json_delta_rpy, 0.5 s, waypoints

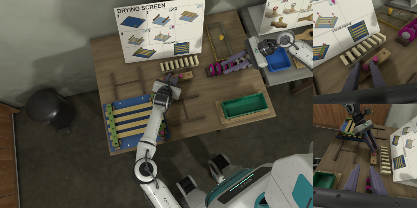R 547 -284 975, 25 68 -69, 94 -34 0, 30. L 676 -92 843, 44 -58 -68, -80 -61 0, 29. Base. Camera 366 203 1921, 21 -13 -97, -54 -84 -1

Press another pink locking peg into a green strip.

{"left": {"position": {"x": -0.1, "y": -0.2, "z": 0.4}, "grip": 0.00}, "base": {"forward": -0.1, "left": 0.0, "turn_left": 0.0}}
